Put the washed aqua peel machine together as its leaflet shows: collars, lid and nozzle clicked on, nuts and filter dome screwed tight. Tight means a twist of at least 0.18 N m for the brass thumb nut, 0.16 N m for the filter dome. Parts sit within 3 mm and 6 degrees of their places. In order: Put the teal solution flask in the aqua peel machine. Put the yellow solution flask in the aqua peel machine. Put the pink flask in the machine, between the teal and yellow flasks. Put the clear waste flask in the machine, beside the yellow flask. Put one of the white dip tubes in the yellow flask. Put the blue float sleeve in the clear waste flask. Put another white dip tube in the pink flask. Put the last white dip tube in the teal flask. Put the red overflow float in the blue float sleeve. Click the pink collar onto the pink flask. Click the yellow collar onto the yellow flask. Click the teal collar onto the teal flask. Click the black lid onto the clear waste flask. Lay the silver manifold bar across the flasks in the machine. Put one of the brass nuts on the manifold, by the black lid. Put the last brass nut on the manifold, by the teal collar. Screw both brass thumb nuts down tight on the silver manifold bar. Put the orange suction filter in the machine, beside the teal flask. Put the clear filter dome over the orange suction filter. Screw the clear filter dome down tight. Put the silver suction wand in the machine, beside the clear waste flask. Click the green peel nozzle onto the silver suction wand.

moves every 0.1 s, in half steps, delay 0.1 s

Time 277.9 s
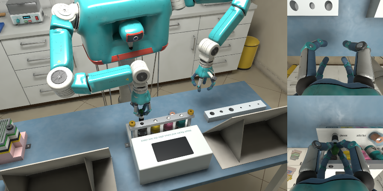C539 R494673430499600499586500449012t500487620i513500619m500513620r487500620e423623421 L569673476500600501449501414055t500534623i534500623m500466623r466500624e609569510

R499520503
R496522502
R496520502
R496522502
R496514502
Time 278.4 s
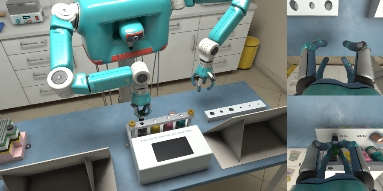C539 R495674430499600498586500449012t500487620i513500619m500513619r487500619e423623421 L569673476500600501449501414055t500534623i534500623m500466623r466500624e609569510

R496502502
R496490502
R499482503
R499482503
hold
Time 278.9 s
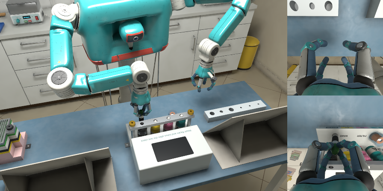C539 R494673430499600499586501449012t500487620i513500619m500513620r487500620e423623421 L569673476500600501449501414055t500534623i534500623m500466623r466500624e609569510

hold
hold
R500504500
R499510503t500520487i472500479m500472479r528500479
R499508503t500507497i489500495m500489495r511500495
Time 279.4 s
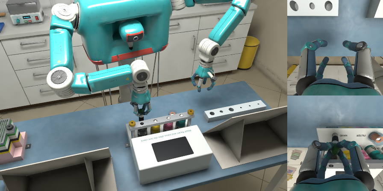C539 R494672430499600499586501449012t500487620i513500619m500513620r487500620e423623420 L569673476500600501449501414055t500534623i534500623m500466623r466500624e609569510

Rt500499500i501500500m500501500r499500500
Rt500498500i502500500m500502500r498500500
Rt500498499i502500499m500502499r498500499
hold
hold
